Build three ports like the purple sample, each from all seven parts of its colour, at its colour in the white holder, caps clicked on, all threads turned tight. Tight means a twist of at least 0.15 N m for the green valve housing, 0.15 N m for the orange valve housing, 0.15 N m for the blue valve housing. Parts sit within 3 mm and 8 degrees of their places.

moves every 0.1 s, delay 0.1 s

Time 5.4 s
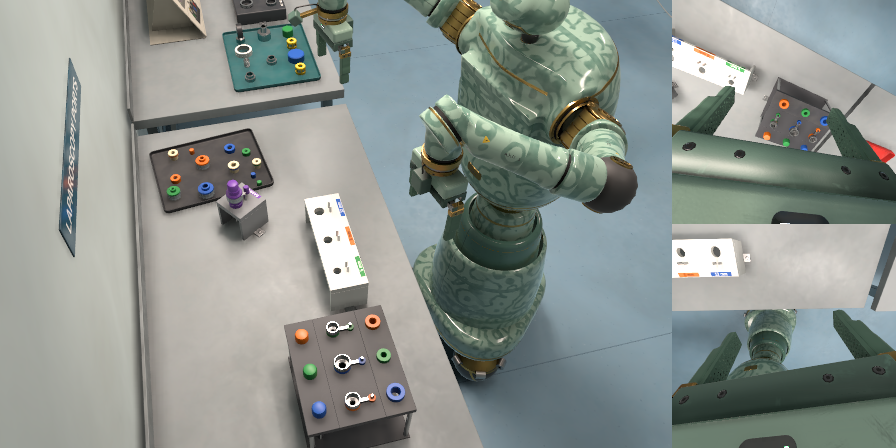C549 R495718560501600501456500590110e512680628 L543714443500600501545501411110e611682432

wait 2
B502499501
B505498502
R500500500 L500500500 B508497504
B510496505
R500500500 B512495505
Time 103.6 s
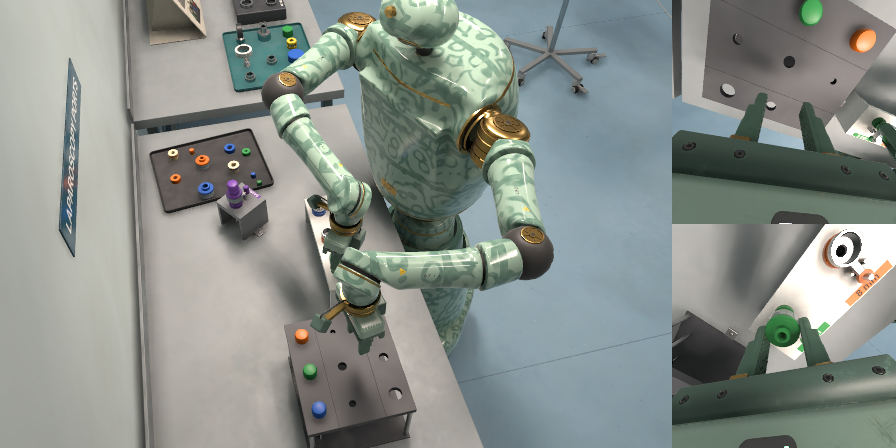C549 R500781464491600502541502591035e469708524 L509756400500600500459500591039e580707416

R501504500
R501503500500503500500
R500501500500515500500
R500500500500528500500
R499500499500541500500
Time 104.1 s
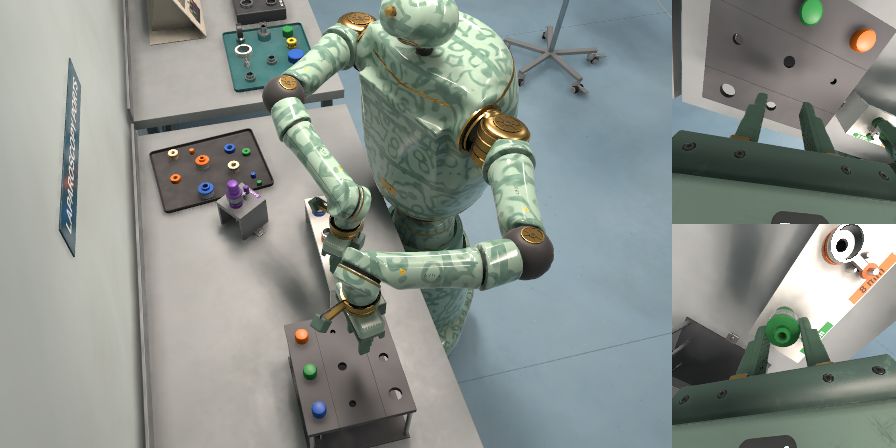C549 R500783464492600504561501580035e470710523 L509756400500600500459500591039e580707416

R499500499500551499500
R499500499499555499500
R498500499499556500500e496513502
R498499500500556500500
R498499500500554500500
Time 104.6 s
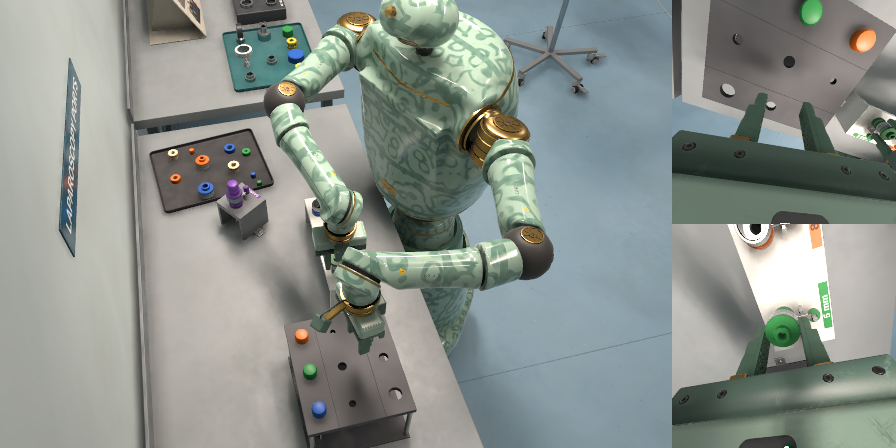C549 R499783464499600509600501499035e469716523 L509756400500600500459500591039e580707416

R499500500500543500500
R499499501500531500500
R498501501500500503500
hold
hold
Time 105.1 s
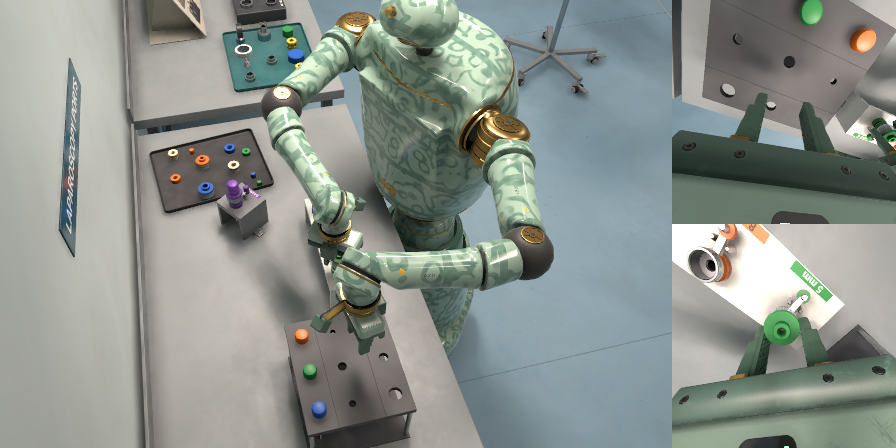C549 R499783463502600509591501459035e468717524 L509756400500600500459500591039e580707415

hold
hold
R500499501501499499500
hold
R500499500501500498500
R500499500502500498500
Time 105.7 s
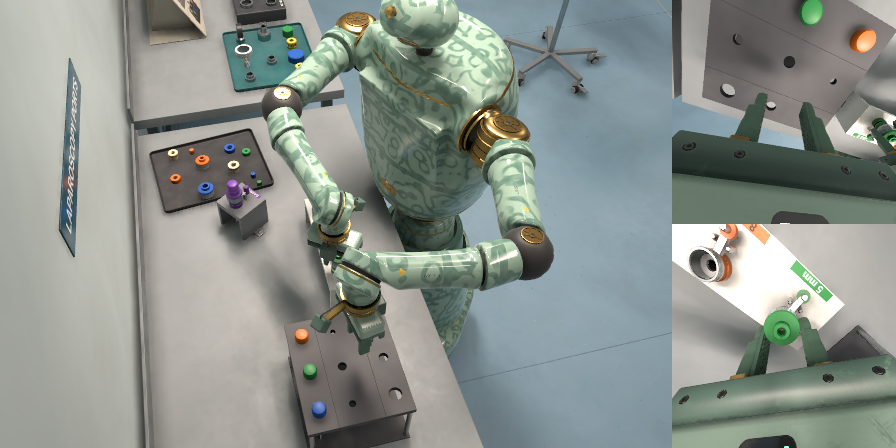C549 R499783464504599510592500460035e468717524 L509756400500600500459500591039e580707416

R500499500502500497500
R500499499502500497500
R499499500502500497500
R499499500502500498500
R500499500502500498500
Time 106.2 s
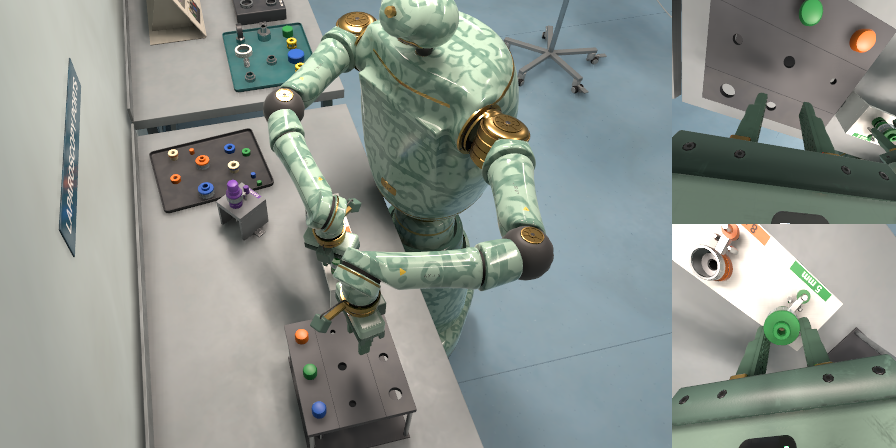C549 R498783463510599514591497460035e469718523 L509756400500600500459500591039e580707416

hold
hold
hold
R500500501
R500501501
R500502500
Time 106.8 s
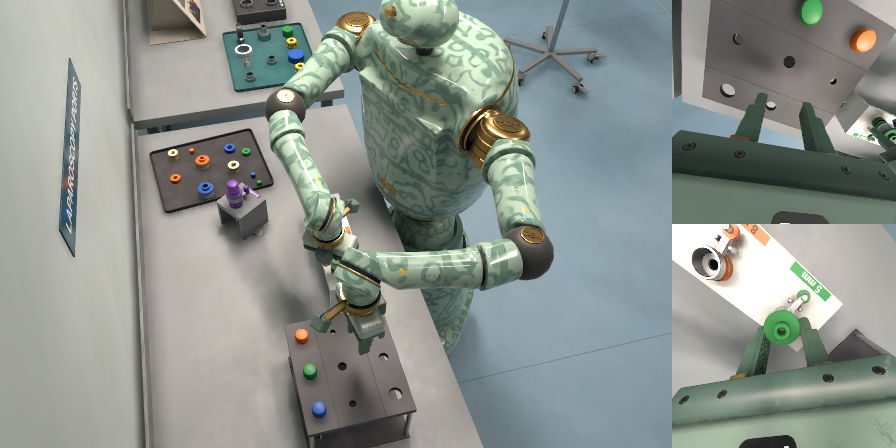C549 R498783463511598515591496460035e470718523 L509756400500600500459500591039e580707416

hold
R500501501
R500501501
hold
hold
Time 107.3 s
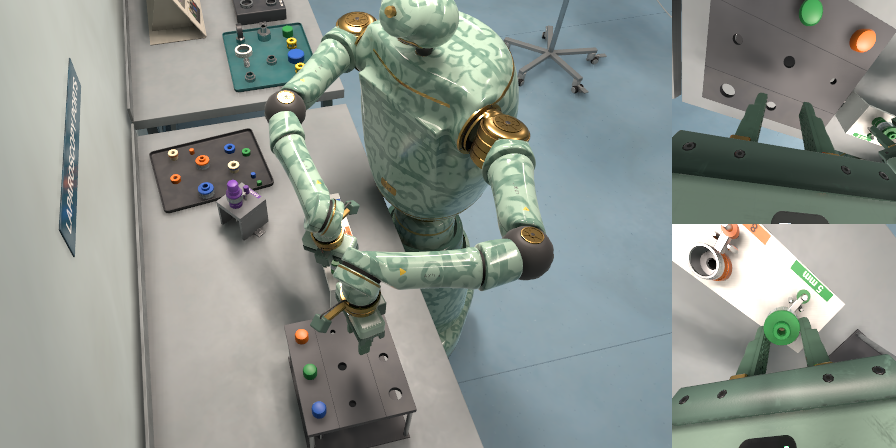C549 R498784463511598515591497460035e470719523 L509756400500600500459500591039e580707416

hold
R502499501
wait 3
R500500500500500500513
hold
hold
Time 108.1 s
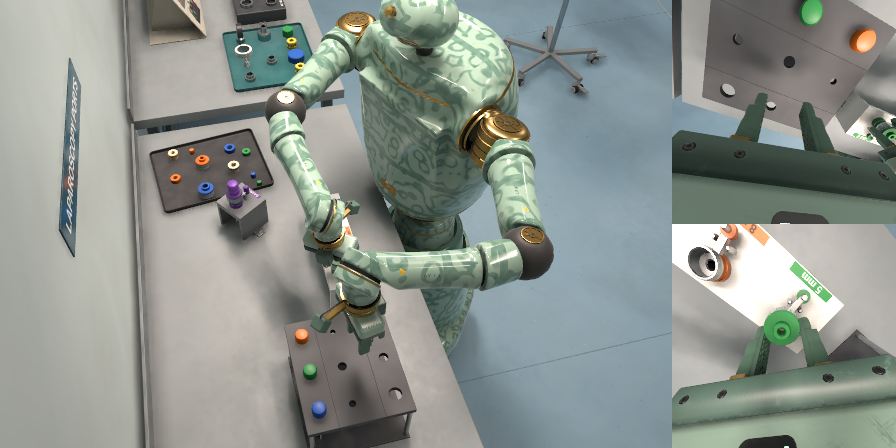C549 R499784463511598515591497460048e470719523 L509756400500600500459500591039e580707416

hold
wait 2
R501496502496500503500
R502493504492500506500
R502492505490500507500
R502492504491501506500
